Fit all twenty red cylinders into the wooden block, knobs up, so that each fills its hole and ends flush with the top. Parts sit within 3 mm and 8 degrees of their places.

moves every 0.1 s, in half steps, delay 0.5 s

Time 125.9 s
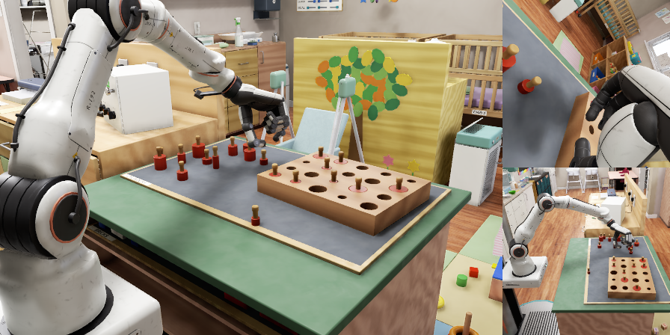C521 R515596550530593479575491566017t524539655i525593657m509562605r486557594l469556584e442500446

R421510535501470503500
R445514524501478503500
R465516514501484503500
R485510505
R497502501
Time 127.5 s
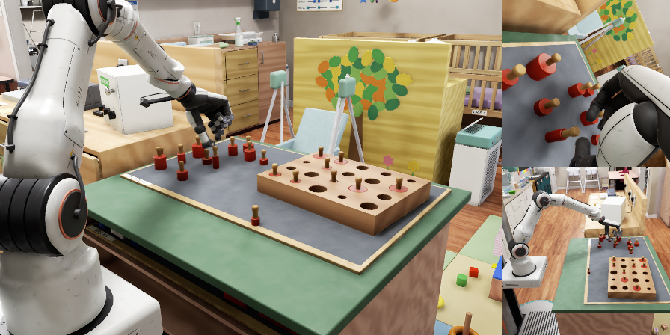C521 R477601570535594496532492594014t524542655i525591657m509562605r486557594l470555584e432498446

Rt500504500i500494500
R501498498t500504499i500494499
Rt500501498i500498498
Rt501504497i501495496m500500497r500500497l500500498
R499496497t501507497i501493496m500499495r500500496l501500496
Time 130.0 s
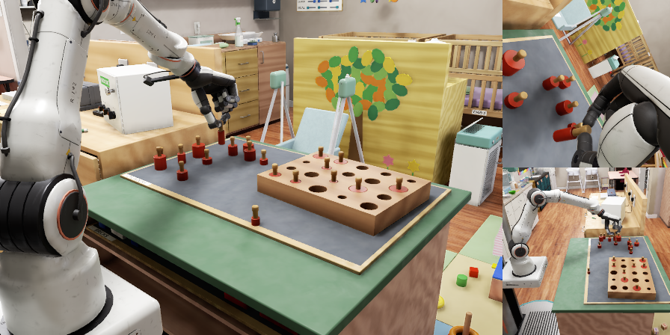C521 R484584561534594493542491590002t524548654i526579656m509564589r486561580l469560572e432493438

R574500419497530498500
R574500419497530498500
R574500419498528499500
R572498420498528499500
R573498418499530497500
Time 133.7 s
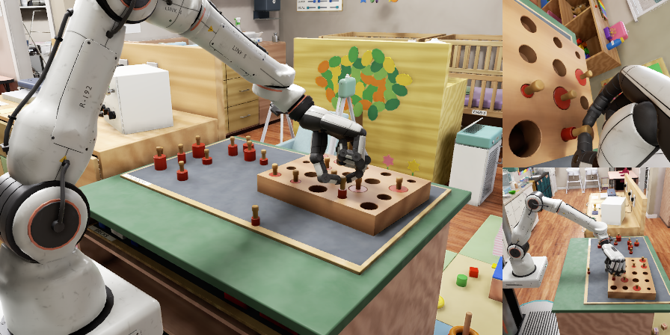C521 R557600481513593466599492514002t524548654i526579656m509564589r485561579l469560572e454493426

hold
R498500499t501504499i500497499
Rt499500500i500499500
Rt500499500i500501500
Rt500498500i500501500
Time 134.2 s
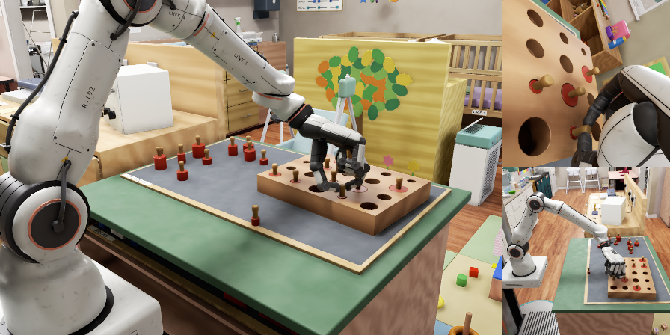C521 R557605481513593466599492514002t524548654i526579656m509564589r485561579l469560572e455494427

Rt501498499i500502499
R501496498t501497500i500503500
R498478499t500492500i498511500m500499506r500498505l501498504
R492458505i499512500m500497510l500498504
R473450528500490500500t500496500m500498512r500497509l501497508
R452458555500480500500t500500501m499500509r500499506l500499505
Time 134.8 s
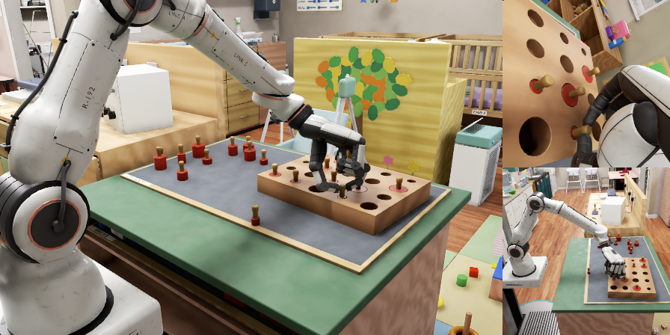C521 R557605481513593466599492514005t524546654i526581657m509564589r485561579l469560572e455494427

R438472572500476500500t500501500m499501506r500500505l501500504
R431484579500474500500t500501500i499500500m500500504r500500503l501500502
R430492581502472501500r500500503l501500502
R428496580502472501500r500500503l500500502
R430498577501474503500r500500502l500500502
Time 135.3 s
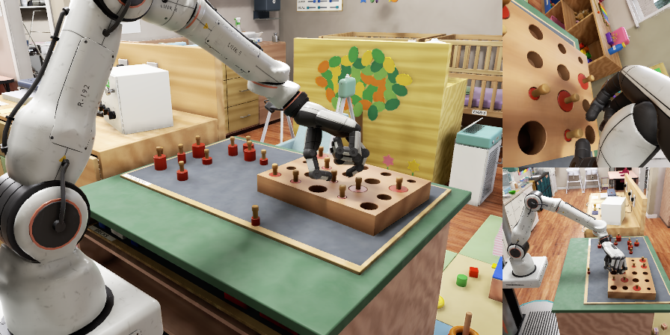C521 R553597485515593467598492520018t524538654i525594656m509561600r486558587l469556579e452492426

R431498580501472503500r500499502
R433498581502472501500l501499501
R430498581502472501500l501499501
R429500578502472501500
R429498578503472502500
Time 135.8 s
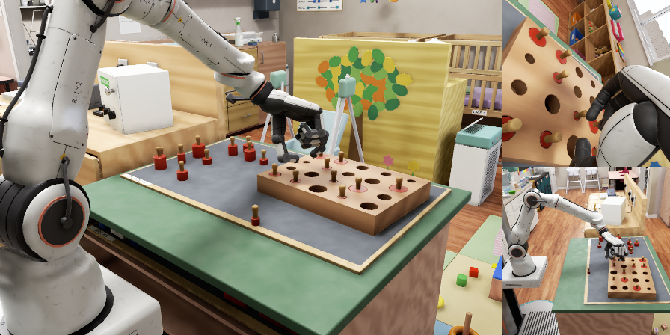C521 R535594508523593471590491543017t524539654i524594656m509561605r486558592l469557583e445490427

R432498578503472502500
R431498580502472501500
R431498580502472501500
R434498579503472502500
R434498579502474504500
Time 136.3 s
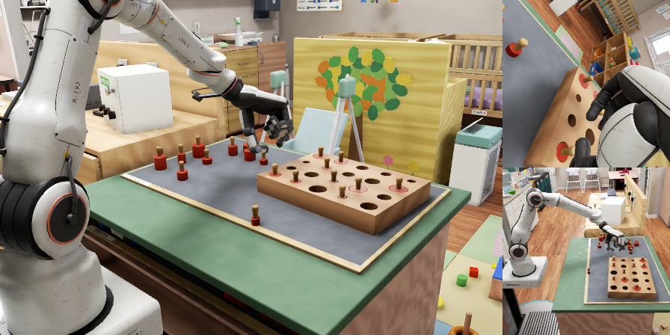C521 R517594531529593478575492565017t524539654i524594656m509561605r486557594l470555584e440491432

R434498579502474501500
R432498578502472501500
R432498578503472502500
R434496579503472502500
R434498579503472502500
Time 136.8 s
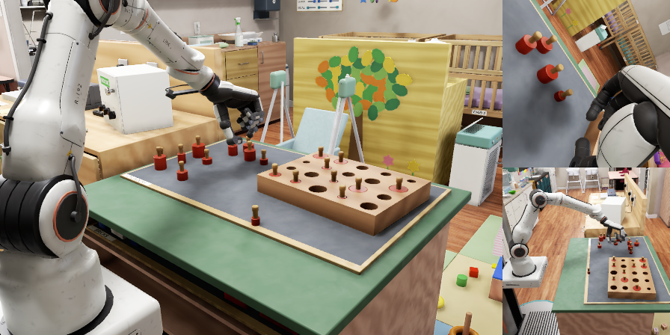C521 R498594554533593486556492583017t524539654i524594656m509561605r486557594l470555584e437494439

R432500578503472502500
R436504576502472501500
R436510575502474501500
R443516568503476502500
R460522548503482502500
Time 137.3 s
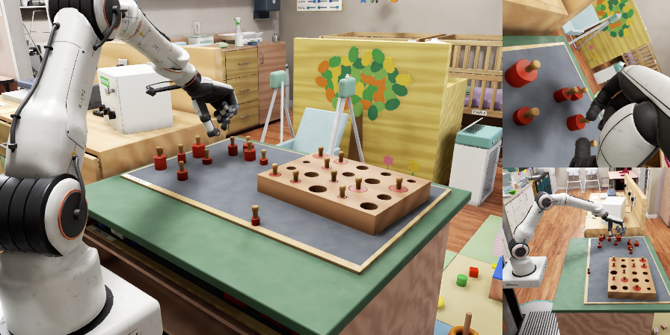C521 R479594577535593495533493594017t524539654i524594656m509561605r486557594l470555584e433500449

R480522525503490502500
R494516510
hold
R502498497
hold
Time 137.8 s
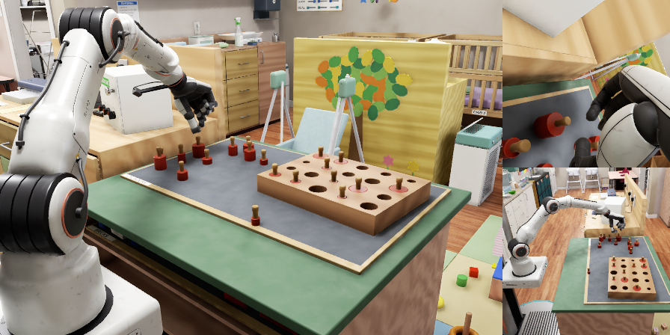C521 R462597597535593503510493599017t524540654i524594656m509561605r486557594l470555584e430511460

R501498498t500502500i500497500
R502506501t500505500i500495500
R502516501
R502524501i500495500
R501524498i500495500
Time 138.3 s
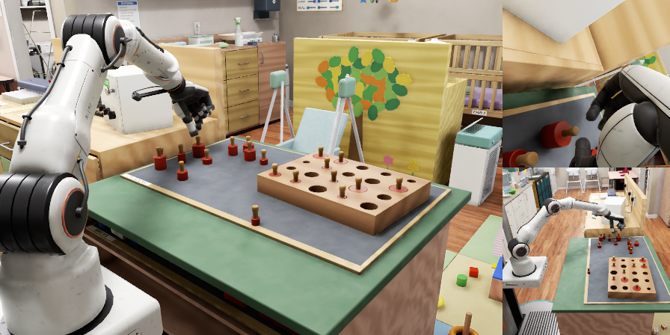C521 R460600600534594505507492599017t524539654i524594656m509561605r486557594l470555584e430514463

R499518497t500501500i500495500
R499510497t500502500i500495500
Rt500503500i500495500
Rt500504500i501495500
Rt500504500i501494500
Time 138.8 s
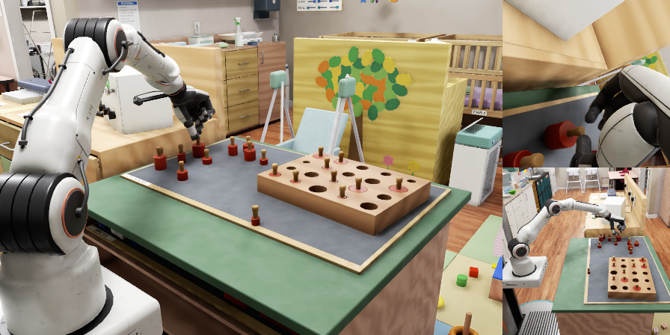C521 R460604601534594505507492599009t524544654i525589657m509561605r486557594l470555584e431516464

Rt501500500i500498500
Rt500501499i500497498r500500499
Rt501505497i501495496m500500496r500500496l501501497
R501492498t501507497i502493496m500499495l501501496
R501482498i501494497r500500496
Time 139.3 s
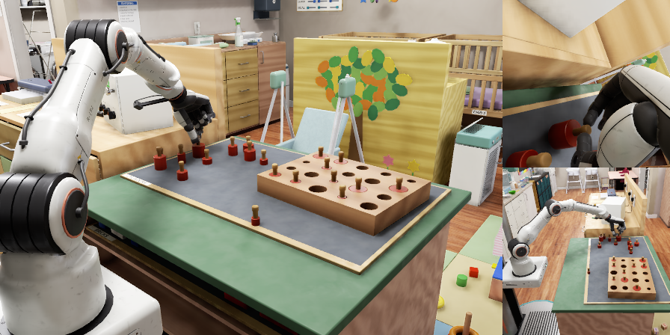C521 R460607600534594505507492599003t524548655i526582657m509561605r486557594l470555584e431517465

R500472496t501508497i501493497m500500495r500500496l501501496
R500466496m500500495r500500496
R499476497r500501496l501501497
Rm500500496r500501496l500501497
Rm500500496r500501496l500501497
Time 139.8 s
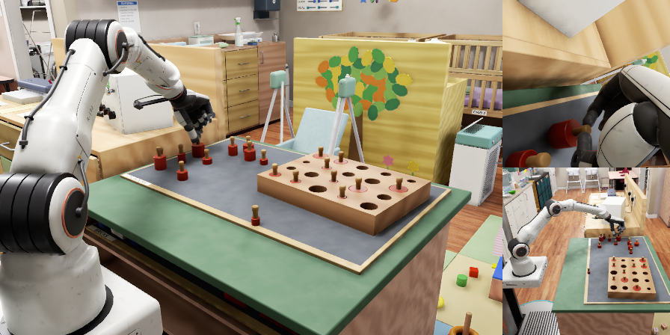C521 R460606601534594505507492599001t525548654i526580656m509561601r486557590l470556581e431517465

hold
R499492497m500501497r500501497l500501497
R502476497
R505454492500502500500m500502498r499502498
R517432477500508500500
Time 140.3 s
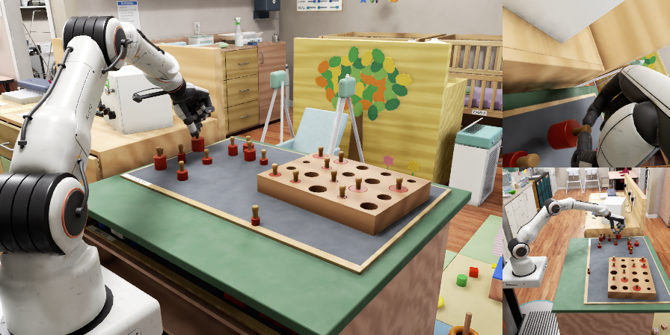C521 R460601600534594505507492599000t525549654i526580656m509561594r486558584l470558576e430515464

R529420461500512500500m500502498r499502498
R545426443500520500500
R556446429500526500500
R566466418500530500500
R568480415498532499500
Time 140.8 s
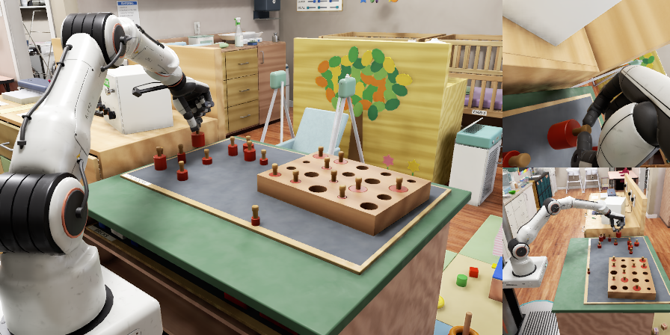C521 R461595599534594505508492599001t525549654i526580656m509563590r486559581l469559573e430514462

R568492415497532498500
R569496413498532499500
R571498413498532499500
R569500413497532501500
R570500412496534500500
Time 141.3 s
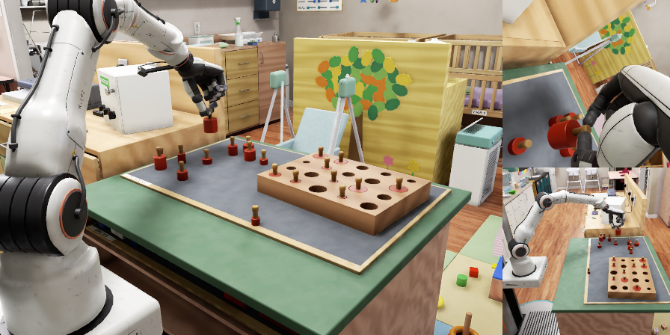C521 R475580582534594499529491595002t525549654i526580656m509564589r485560580l469559572e432502450

R570500412497534498500
R569498413498532499500
R573500411498532499500
R571500413498532499500
R570500412497534498500
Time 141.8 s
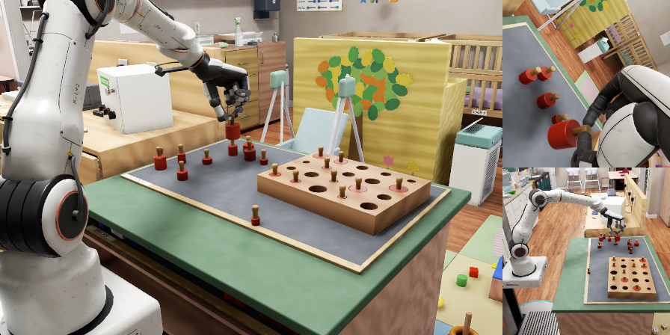C521 R494580559532594488556491582002t525549654i526580656m509564589r485560580l469559572e434494439

R571498410497534498500
R571500410497532501500
R573500411498532499500
R571502413498534499500
R569508413498534499500
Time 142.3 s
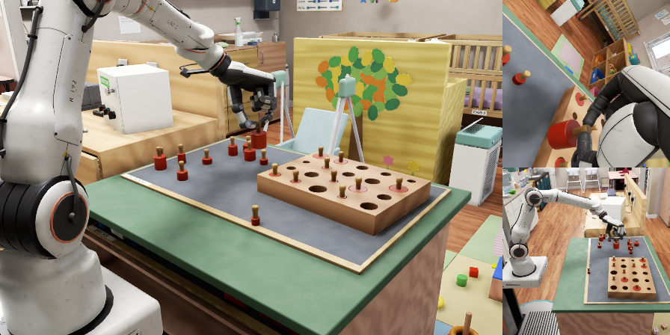C521 R512580535527594480578491562002t525549654i526580656m509564589r485560580l469559572e437490431

R568514415498532499500
R564528420498530499500
R556538429497526498500
R537544452497516498500
R517538477498508499500
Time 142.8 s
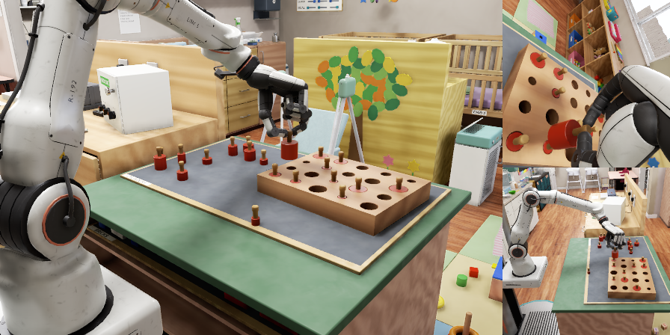C521 R531580511519594472593491536002t525549654i526580656m509564589r485560580l469559572e441489427

R504524490
hold
hold
hold
hold
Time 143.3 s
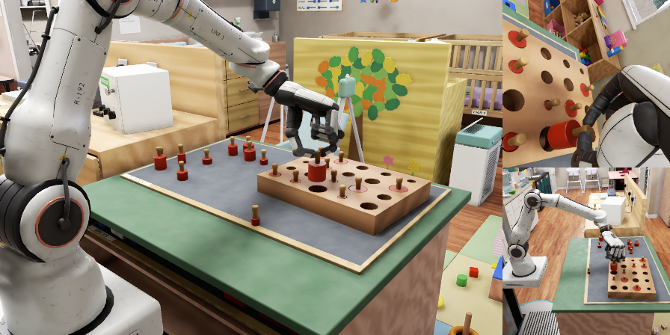C521 R544589494513594468599492515002t525549654i526580656m509564589r485560580l469559572e447490427

R500504500
R502510501
R500514500
R498510499
R498508499
R499510497
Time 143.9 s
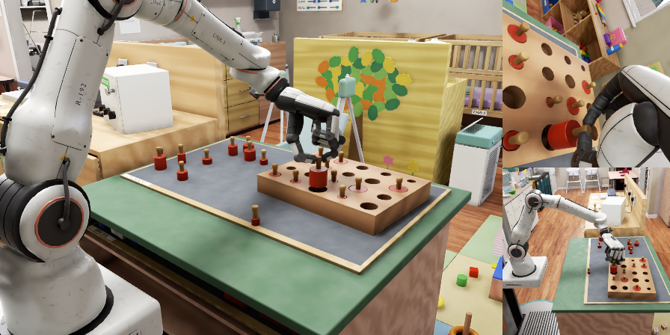C521 R545591494513594467599491514002t525549654i526580656m509564589r485560580l469559572e448491428

R499516497
R499520497
R501524498
R501524498
R498524499
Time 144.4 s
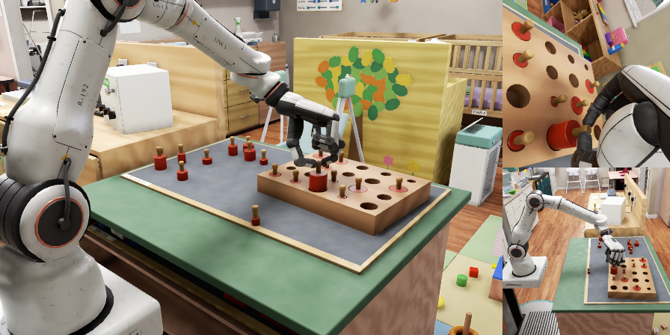C521 R545594494513594467599491514002t525549654i526580656m509564589r485560580l469559572e449492429

R498522499
R498516499
R499510497
hold
hold
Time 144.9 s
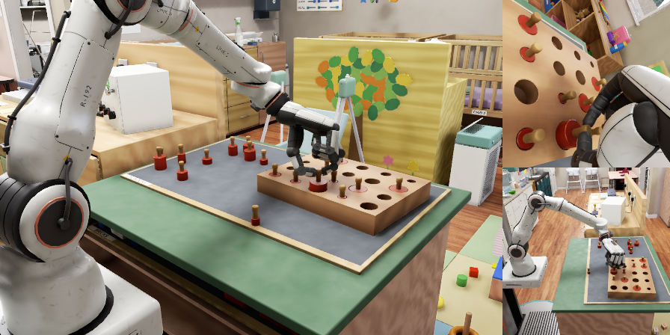C521 R545601494513594467599491514002t525549654i526580657m509564589r485560580l469559572e451493431

hold
R499500497t500505498i501494497
Rt500502499i500498499
Rt500499500i500501500
Rt500499500
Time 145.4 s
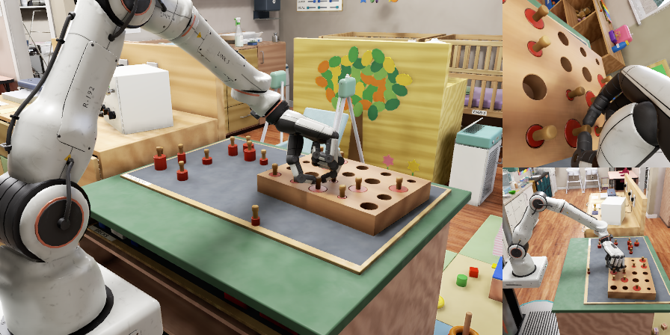C521 R545605494513594467599491514002t525549654i526580657m509564589r485560580l469559572e451494432

Rt500498500i500502500
R500498500t501498500i500502500
R500480500t500494501i499508500m500499503r500499502l500499502
R497460505500498500500t500491501i499511500m500499508r501496504l500499504
R483452532500490500500t499493500m500499508r500498508l500498504
R468458562500480500500t500498500i499505500m500500509r500499506l501498508
R461474582500474500500m499500508r500500504
R458486589500470500500m499499507r500500503l500500504
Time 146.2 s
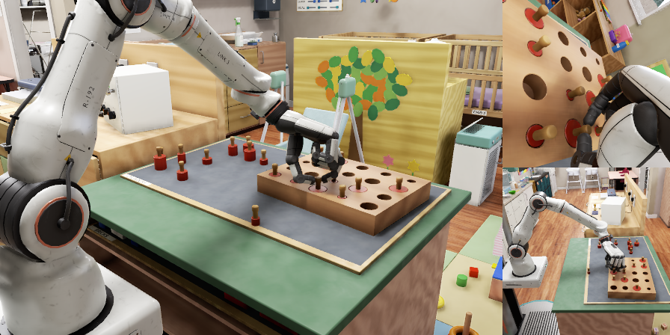C521 R545605494513594467599491514006t524546654i526582657m509564589r485560580l469559572e451494432

R454494592500470500500m500499505r500500503l501500502
R454494592502470501500r500500503l501500502
R456496593502470501500m500500501r500500503
R457498591502470501500r500500503l500499502
R457498591502470501500
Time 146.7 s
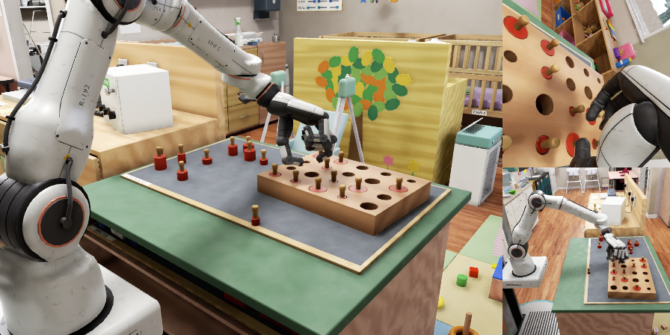C521 R539595506517594469596491527018t524539655i524594657m509563601r486558588l469556581e448493432

R457498591503470502500
R456498593503468502500l501500500
R456498593503468499500
R458498589503470499500
R455500590503470502500
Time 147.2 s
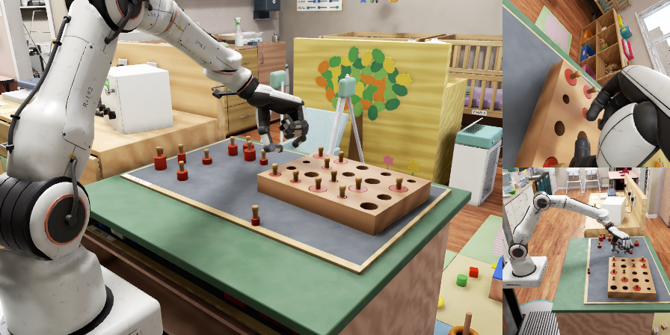C521 R528594533525593474585492553017t524540655i524594657m509562605r486557592l470556584e445497440

R457502591503470502500
R458506589504470500500
R460514586504472500500
R465522575503476502500
R478528550503482502500
